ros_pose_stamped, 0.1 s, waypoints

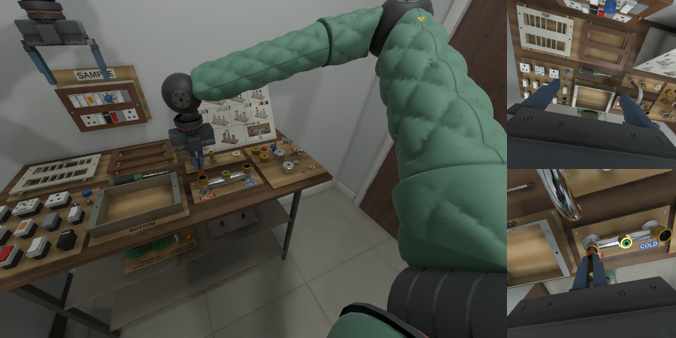R 613 -56 955, 0 0 -100, 1 -100 0, 7. L 827 187 1176, 0 0 -100, 0 -100 0, 110. Base. Head -23 38. Camera 142 -33 1294, 72 -31 -62, -39 -92 0
right_pose: {position: {x: 0.6130, y: -0.0561, z: 0.9554}, orientation: {x: 1.000, y: 0.007, z: -0.002, w: 0.002}}
right_gripper: {position: 0.0069}
left_pose: {position: {x: 0.8275, y: 0.1865, z: 1.1760}, orientation: {x: -1.000, y: 0.000, z: 0.001, w: 0.001}}
left_gripper: {position: 0.1100}
base: {forward: 0.0000, left: 0.0000, turn_left: 0.000}
head: {pan: -0.402, tilt: 0.663}

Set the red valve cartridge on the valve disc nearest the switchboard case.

right_pose: {position: {x: 0.6131, y: -0.0562, z: 0.9551}, orientation: {x: 1.000, y: 0.009, z: 0.000, w: 0.002}}
right_gripper: {position: 0.0000}
left_pose: {position: {x: 0.8277, y: 0.1876, z: 1.1756}, orientation: {x: -1.000, y: 0.000, z: 0.001, w: 0.001}}
base: {forward: 0.0001, left: -0.0006, turn_left: 0.000}
head: {pan: -0.391, tilt: 0.662}
